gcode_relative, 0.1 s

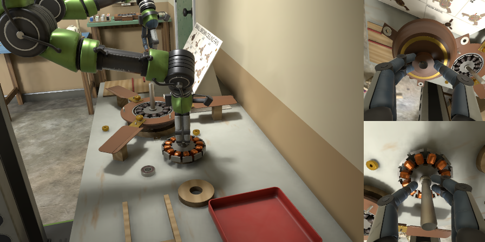R 486 -200 65, 0 -2 -100, -24 -97 2, 26, tips 0 -22 145, 12 21 147, -12 22 147. L 471 250 217, -1 4 -100, 20 -98 -4, 33, tips 0 25 145, 12 -24 147, -12 -25 146. Base. Camera 312 -995 526, 19 87 -45, 97 -23 -4

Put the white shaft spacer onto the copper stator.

T1 G91 G1 X-0.1 Y0.2 Z19.8 A0.0 B0.0 C0.0 S26.9
T2 G91 G1 X0.0 Y0.0 Z0.0 A0.0 B0.0 C0.0 S17.9
